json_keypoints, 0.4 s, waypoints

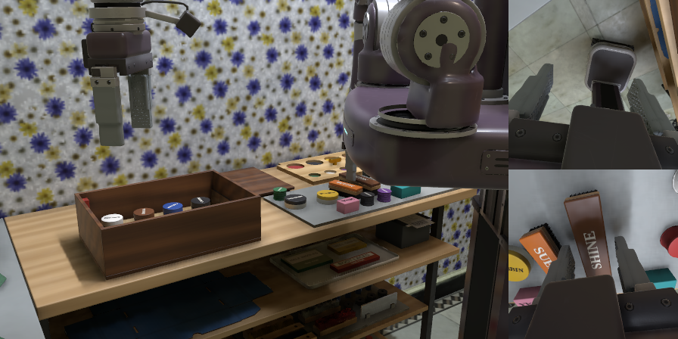R 91 -524 54, 0 1 -100, -73 -68 0, 52. L 441 214 339, 0 0 -100, 0 -100 0, 94. Camera 176 853 484, 14 -95 -29, -99 -14 -1
{"right": {"points": [91.6, -524.8, 174.3, 117.8, -499.6, 54.5, 64.9, -548.5, 54.2]}, "left": {"points": [441.0, 214.3, 458.9, 440.8, 157.5, 338.8, 440.9, 271.5, 339.0]}}

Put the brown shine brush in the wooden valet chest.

{"right": {"points": [91.2, -523.8, 160.7, 117.5, -498.9, 40.7, 64.6, -547.8, 40.6]}, "left": {"points": [441.1, 214.6, 458.8, 440.9, 157.7, 338.7, 440.8, 271.7, 338.8]}}
